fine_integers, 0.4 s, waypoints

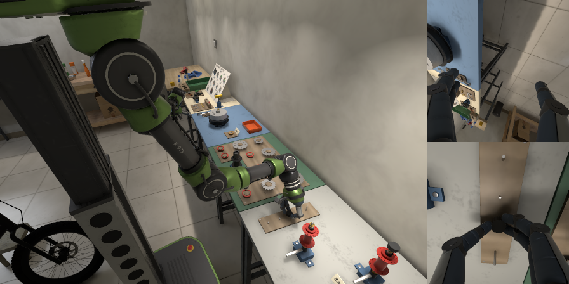R 543 -274 854, 0 0 -100, 0 100 0, 16, tips 0 -17 144, 12 15 146, -12 16 146. L 377 610 954, 33 34 -88, -94 6 -33, 126, tips 0 75 145, 12 -74 147, -12 -74 147. Camera 61 -650 1620, 33 76 -56, 89 -44 -8
54281,-27407,85436,-9,-31407,-1,1573,0,-1749,14431,1151,1511,14630,-1152,1557,14648,37683,60996,95439,-18694,18694,110,12610,0,7518,14543,1152,-7409,14652,-1151,-7409,14653

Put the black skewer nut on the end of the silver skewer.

52501,-31421,100856,5222,-30973,-37,117,0,-348,13859,1152,395,14202,-1151,256,14149,37686,60997,95434,-18686,18686,106,12610,0,7518,14543,1152,-7410,14652,-1151,-7410,14652
